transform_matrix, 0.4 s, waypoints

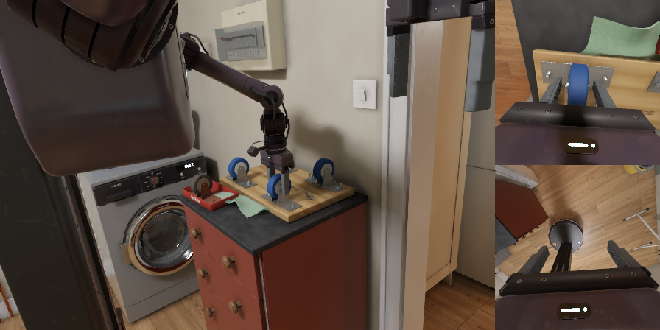R 396 -201 440, 0 0 -100, 0 -100 0, 110. L 395 441 76, 0 0 -100, -33 94 0, 58. Base. Camera 115 -538 513, 18 93 -33, 97 -22 -11
right matrix: 1.000 -0.001 -0.003 0.396 -0.001 -1.000 -0.001 -0.201 -0.003 0.001 -1.000 0.440; gripper: 0.110
left matrix: -0.943 -0.333 0.000 0.395 -0.333 0.943 -0.003 0.441 0.001 -0.003 -1.000 0.076; gripper: 0.058
base: 0.000 0.000 0.000

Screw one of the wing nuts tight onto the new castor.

right matrix: 1.000 -0.001 -0.002 0.395 -0.001 -1.000 -0.001 -0.202 -0.002 0.001 -1.000 0.441
left matrix: -0.993 -0.122 -0.002 0.402 -0.122 0.993 -0.004 0.439 0.003 -0.004 -1.000 0.126
